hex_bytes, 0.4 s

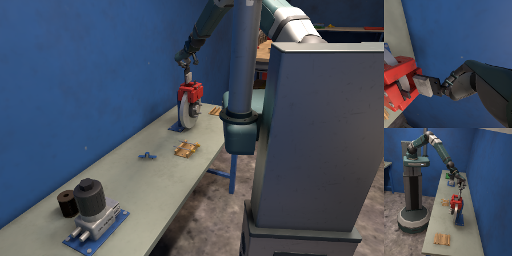R -36 298 1306, 25 69 68, -95 4 31, 0, tips 16 40 124, 21 53 125, 4 52 124. Base. Camera 671, -1 46 89, 100 1 0

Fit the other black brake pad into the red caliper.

86980C860800800800FFF800800800800800800800800800800800800
